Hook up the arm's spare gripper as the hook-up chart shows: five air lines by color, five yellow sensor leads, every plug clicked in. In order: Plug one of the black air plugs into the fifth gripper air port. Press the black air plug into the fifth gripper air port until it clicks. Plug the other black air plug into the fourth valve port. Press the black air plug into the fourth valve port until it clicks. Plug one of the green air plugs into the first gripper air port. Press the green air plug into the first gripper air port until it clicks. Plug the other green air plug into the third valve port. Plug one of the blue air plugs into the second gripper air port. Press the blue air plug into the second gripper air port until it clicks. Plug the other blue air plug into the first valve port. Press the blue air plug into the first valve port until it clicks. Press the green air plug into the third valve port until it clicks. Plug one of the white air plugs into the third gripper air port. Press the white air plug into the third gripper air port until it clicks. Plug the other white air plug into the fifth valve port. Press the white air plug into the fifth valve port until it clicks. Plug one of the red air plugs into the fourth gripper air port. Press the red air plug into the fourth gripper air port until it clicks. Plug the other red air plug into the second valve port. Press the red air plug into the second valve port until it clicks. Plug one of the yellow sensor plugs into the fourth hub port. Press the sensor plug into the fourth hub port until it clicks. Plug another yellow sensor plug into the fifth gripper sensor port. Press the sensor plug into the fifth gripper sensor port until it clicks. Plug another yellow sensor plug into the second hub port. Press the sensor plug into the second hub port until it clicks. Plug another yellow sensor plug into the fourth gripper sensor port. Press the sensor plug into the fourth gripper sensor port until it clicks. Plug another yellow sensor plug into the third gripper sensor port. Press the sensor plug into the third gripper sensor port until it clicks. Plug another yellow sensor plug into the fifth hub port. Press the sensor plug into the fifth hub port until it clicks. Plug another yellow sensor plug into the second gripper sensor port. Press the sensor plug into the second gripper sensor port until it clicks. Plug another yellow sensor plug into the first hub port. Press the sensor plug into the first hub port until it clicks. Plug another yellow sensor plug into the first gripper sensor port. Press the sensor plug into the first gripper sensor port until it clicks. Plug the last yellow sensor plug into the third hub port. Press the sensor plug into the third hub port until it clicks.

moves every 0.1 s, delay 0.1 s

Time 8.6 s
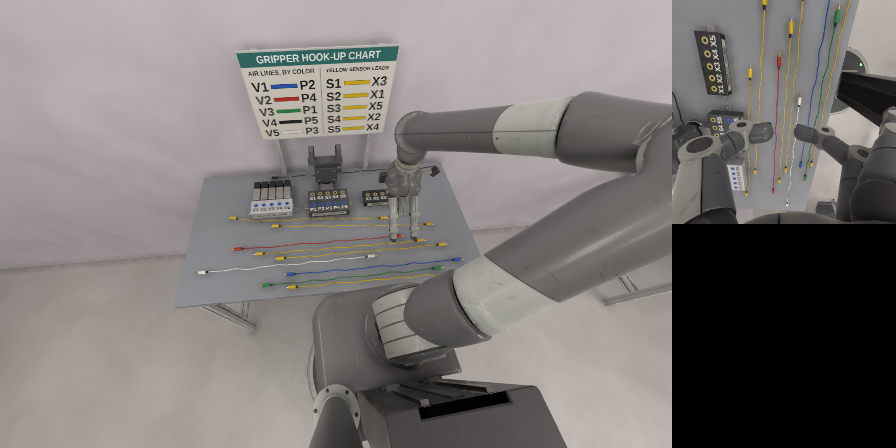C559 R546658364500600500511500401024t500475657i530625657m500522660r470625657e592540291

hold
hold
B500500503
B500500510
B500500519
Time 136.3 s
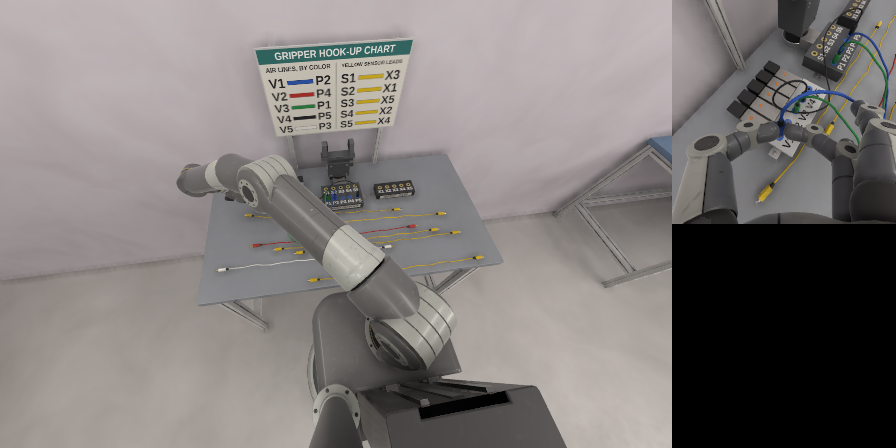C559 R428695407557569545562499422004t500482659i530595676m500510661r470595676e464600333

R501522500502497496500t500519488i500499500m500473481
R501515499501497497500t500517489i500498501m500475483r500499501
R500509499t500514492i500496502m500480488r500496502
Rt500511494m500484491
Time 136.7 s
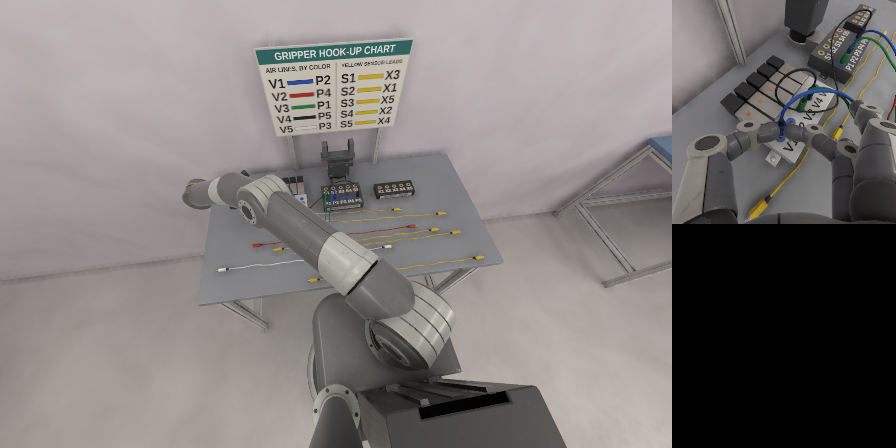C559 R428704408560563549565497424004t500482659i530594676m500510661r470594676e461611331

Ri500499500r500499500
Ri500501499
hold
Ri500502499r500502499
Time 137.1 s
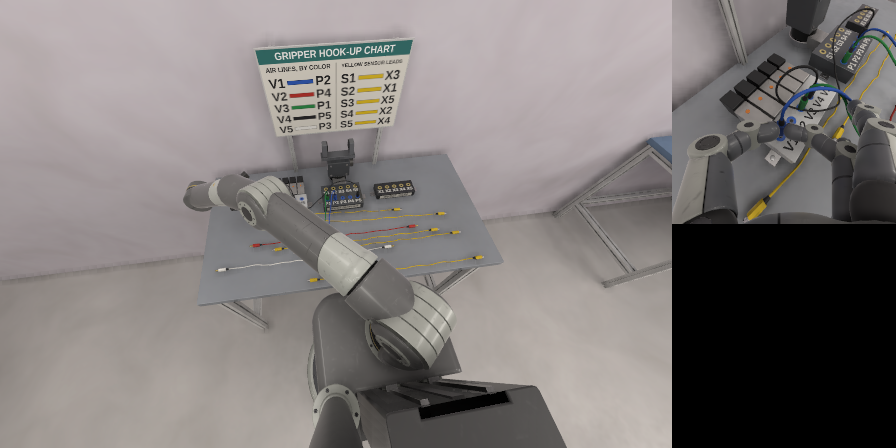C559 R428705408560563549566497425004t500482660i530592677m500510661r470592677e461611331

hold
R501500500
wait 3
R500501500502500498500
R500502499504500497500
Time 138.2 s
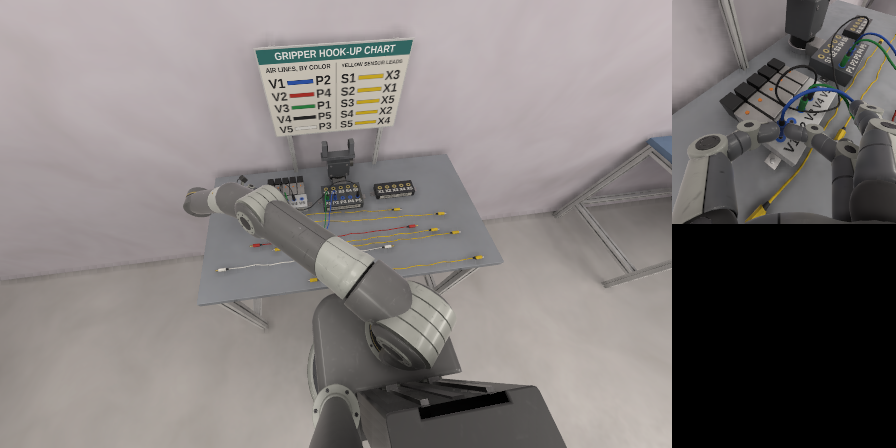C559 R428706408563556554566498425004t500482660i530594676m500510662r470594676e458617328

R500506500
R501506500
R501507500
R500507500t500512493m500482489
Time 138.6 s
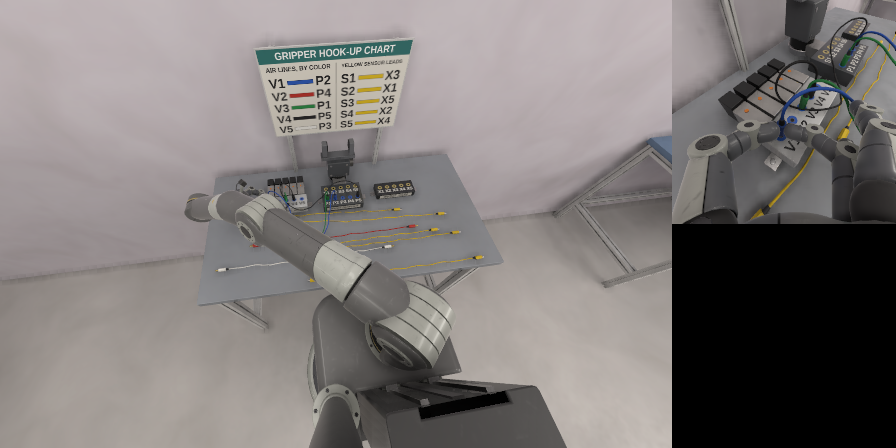C559 R428709408564553555566499424004t500482660i530594676m500510662r470595676e457622327

R500507500t500513492m500480487
R500506500t500515491m500477485
Rt500517489m500475483
Rt500518488m500473481
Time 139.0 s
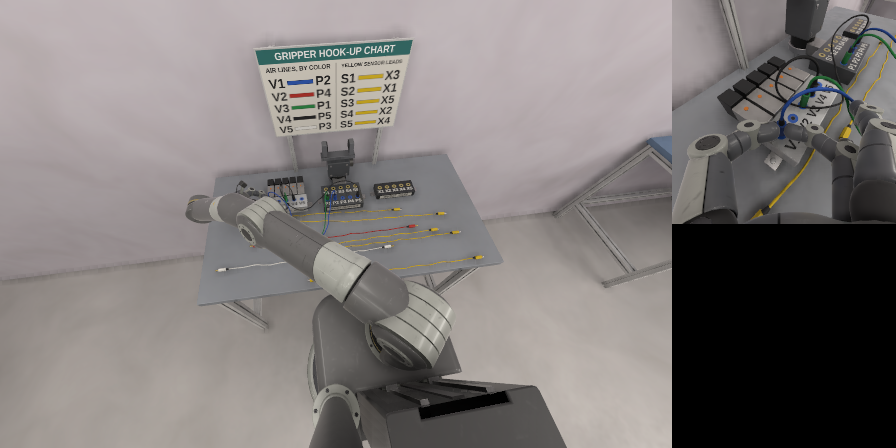C559 R428710408564553556566500425004t500482660i530594676m500510661r470595676e457624326

R501504500t500520486m500470478
hold
Rt500520487i500501500m500471479
R501502500t500514490i500509496m500479485r500508496
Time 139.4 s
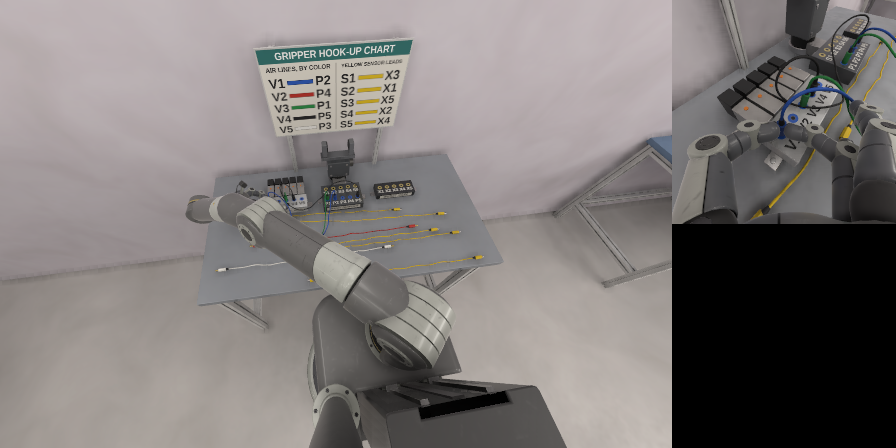C559 R428710408564553556566500425004t500482660i530594676m500510661r470595676e457624326

R501500500t500504496i500520489m500496494r500519489
R502499501497500502500t500496499i500522486m500508498r500523486
R502498502494500505500t500495499i500522484m500511499r500519487
R503497504491500508500t500494500i500513490m500511501r500513490
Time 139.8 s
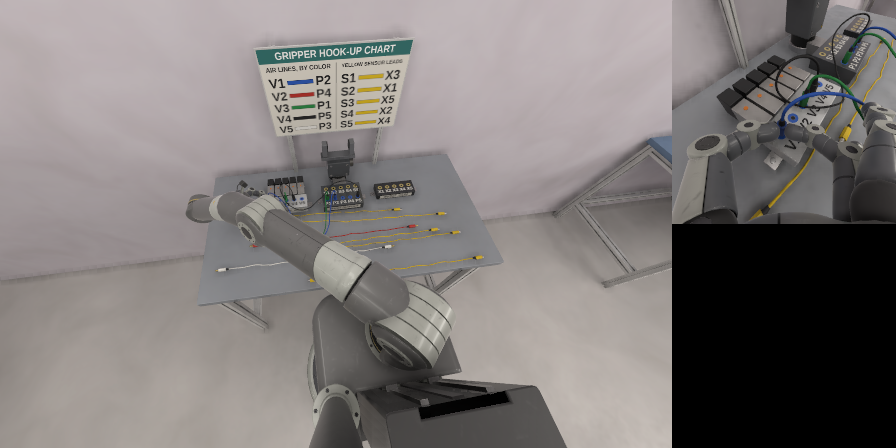C559 R428710408564554555566499425006t500482658i530610668m500511659r470610668e458622327

R504497504489501510500t500497500m500506501r500509493
R503497504490501509500i500503497m500501500
R502498503492500507500i500502499
R501499501
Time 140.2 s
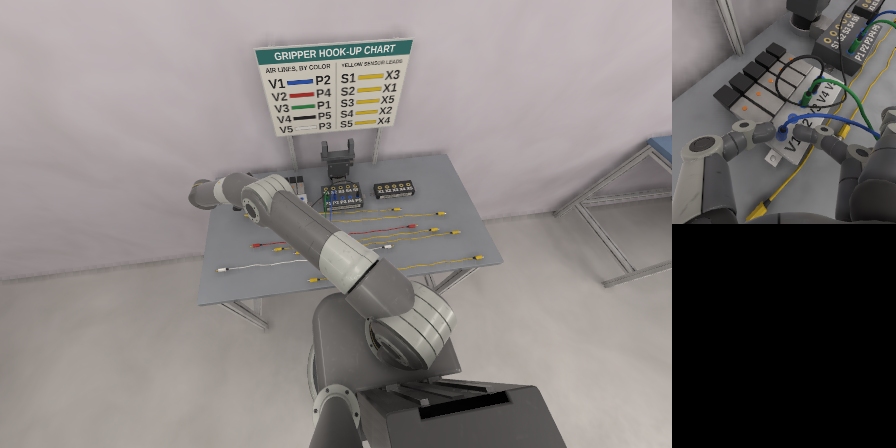C559 R429709409556569546565497424020t500478658i530623658m500521660r470625657e463611334

hold
hold
Rt500505500m500495500
R501500499
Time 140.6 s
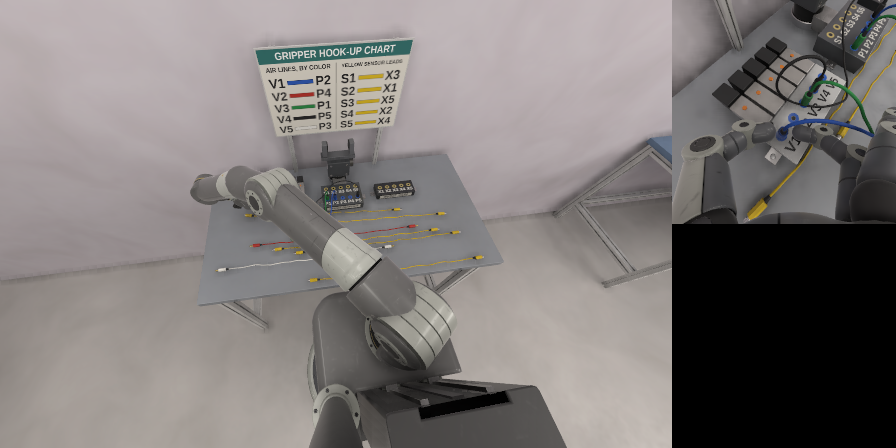C559 R429709409554572543566496425020t500477658i530624657m500520660r470625657e465609336

Rm500495500
Rt500504500m500495500
Rt500504500m500495500
Rt500499499m500499500
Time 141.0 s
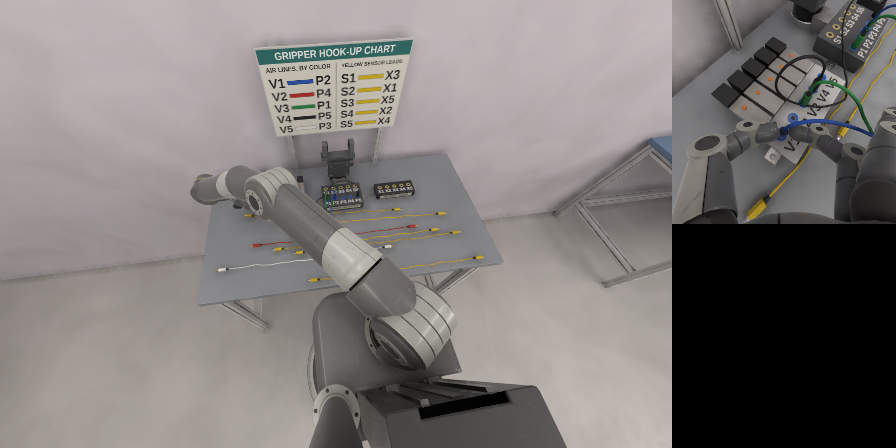C559 R430709409554572543566496425010t500482658i530624658m500515660r470625657e465608336

Rt500505496i500499501m500491495r500498502
Rt500511493i500495504m500482489r500495505
Rt500516491i500492507m500475484r500491508
Ri500492507r500491507
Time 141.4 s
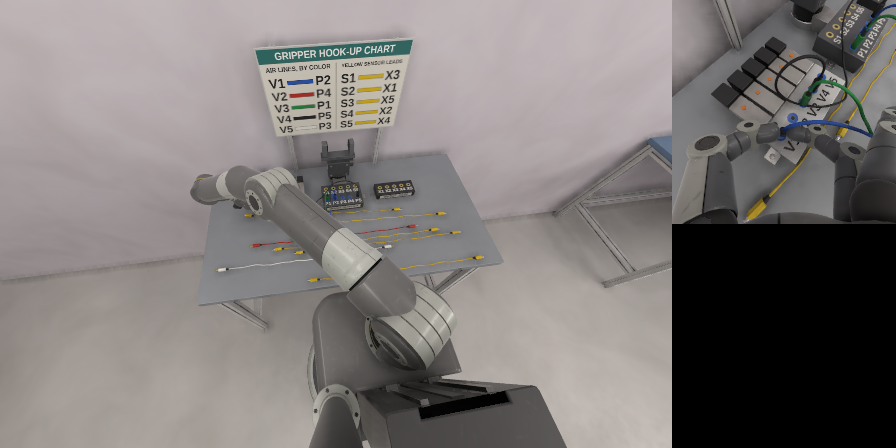C559 R430709409554572543566496425006t500483657i530623659m500513659r470623658e465608335

Rt500516490i500492506r500492506
Rt500513493i500492506m500480488r500492506
Rt500509495i500492506m500485492r500492505
Rt500508496i500492505m500487493r500492505
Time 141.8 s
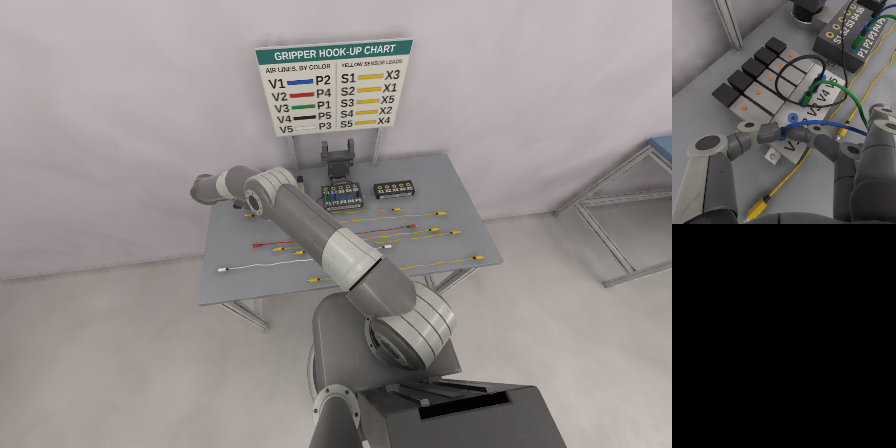C559 R429709409554572543566496425005t500483658i530614666m500512660r470614666e465608335

Ri500496503r500493504
R500502500r500493504
R500504500i500504498r500493504
R499506500t500510494m500484491
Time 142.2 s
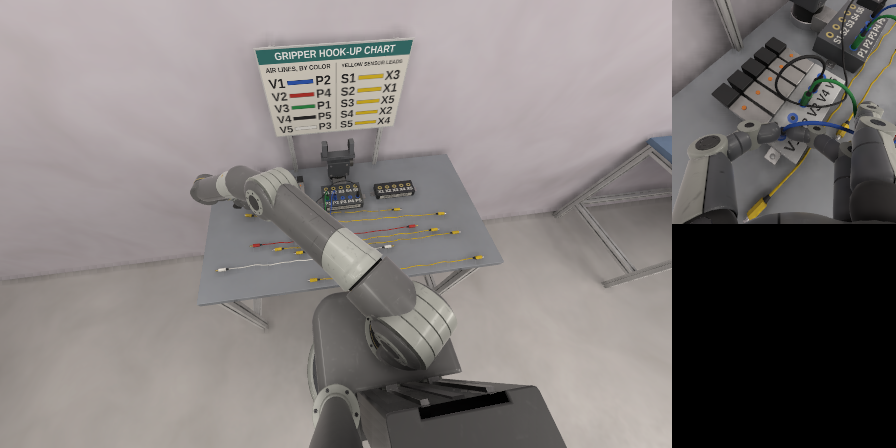C559 R429709409554572543566496425006t500483658i530604673m500512660r470604672e465609336

R499509500t500512493m500481489
R500512500t500514492m500479487r500498501
R501513500t500515491i500498501m500476485
R501511500499500500500t500517490m500474483
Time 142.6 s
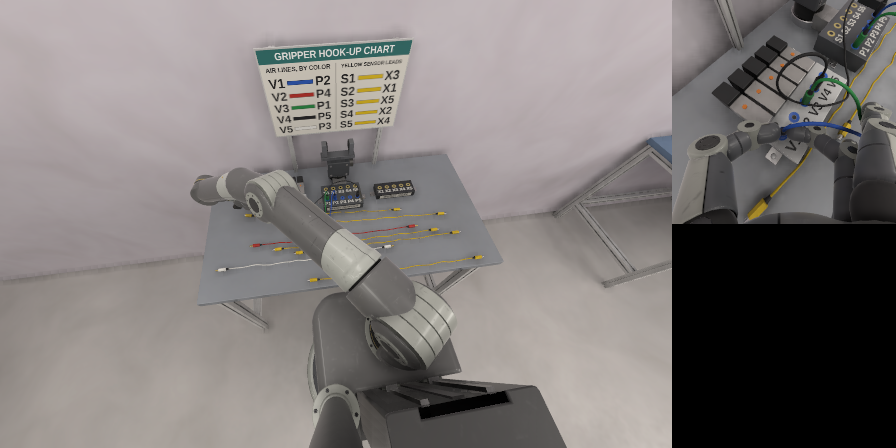C559 R429710410554572544566496425005t500484657i530607671m500513660r470599675e464611336

R500508499m500473482r500499500
R500504499i500497501
R500501499i500497502r500499500
R500499499i500496502m500473482r500497501
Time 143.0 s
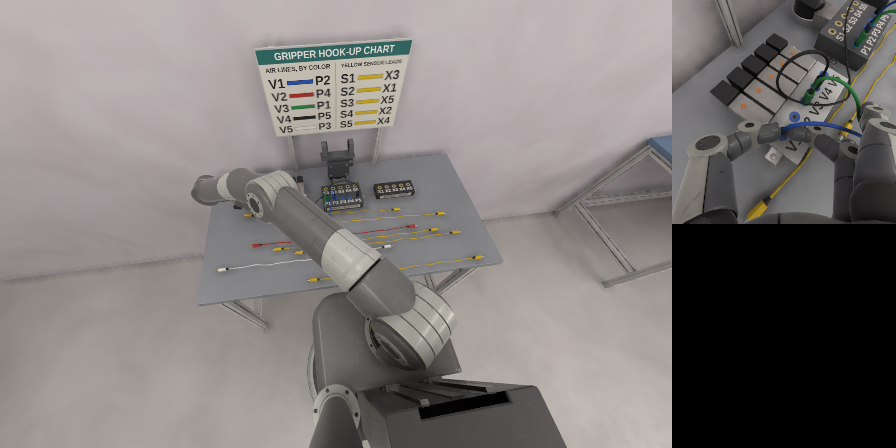C559 R429711410554573543566496425005t500484657i530604672m500513660r470597675e464611336

R500498499i500496502
Rt500518489i500498501
Rt500515491i500497501m500477485r500498501
Rt500512493i500495502m500482489r500495502
Rt500509495m500486492
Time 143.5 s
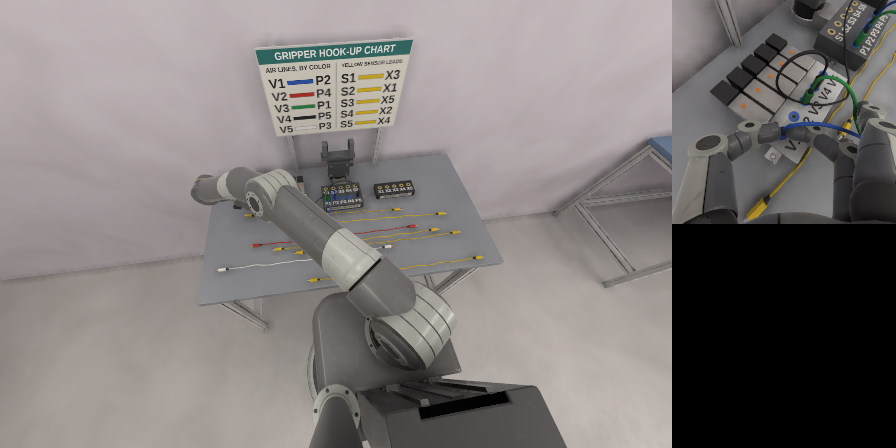C559 R429710409554573543566496425005t500484658i530599675m500512660r470594677e465610335

Ri500496502r500498501
Ri500496501r500502499
R500499500
Ri500499500m500485492
hold
Rt500510494m500484491r500501500
Rt500511494i500501500
Rm500483490
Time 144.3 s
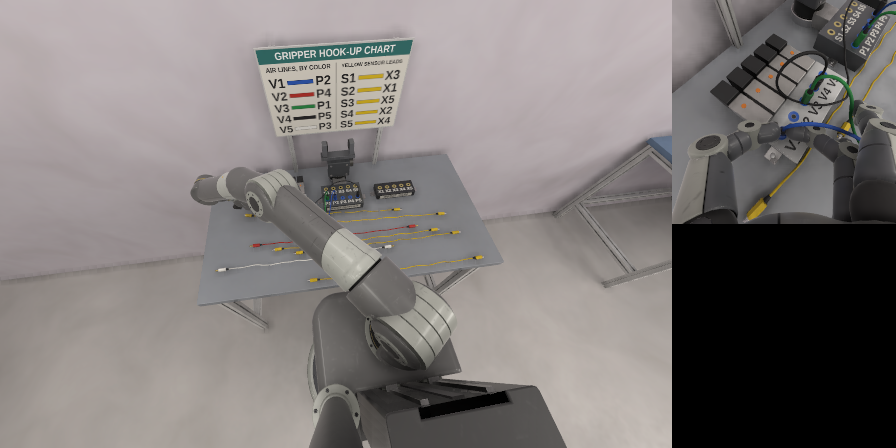C559 R429710409554573543566496425005t500484658i530594676m500512661r470593677e465610335

Rr500501500
Rt500507496i500507496m500489493r500508496
Rt500500498i500519490m500499497r500520488
Rt500494500i500522486m500507499r500521487
Rt500493500i500520486m500508499r500516490
Ri500512491m500509501r500513490
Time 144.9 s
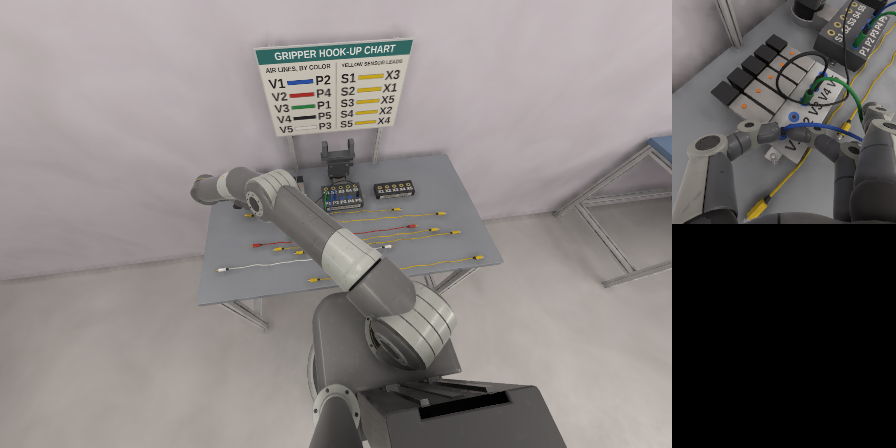C559 R429710409554573543566496425006t500483658i530607670m500513660r470606670e465610335

Rt500497500i500509493m500504501r500510492
hold
Rm500499500
R500499499
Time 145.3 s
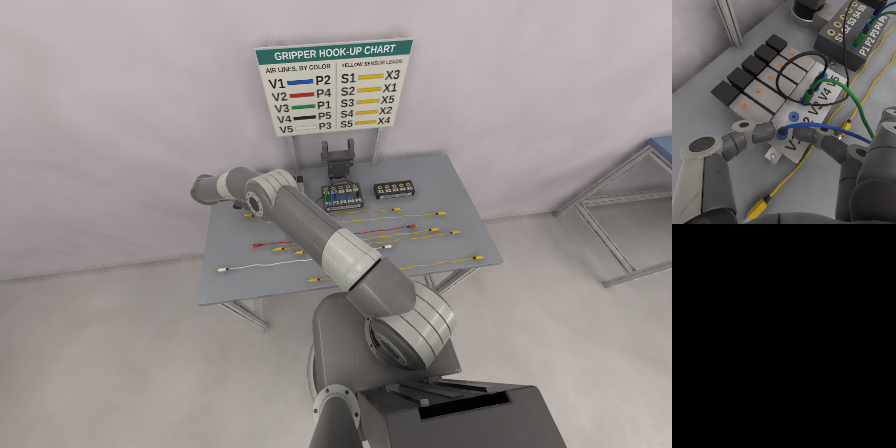C559 R429710409554573543566496425020t500477658i530624657m500521660r470624658e465610335

R498498498
R495495496
R492492494
R489488491
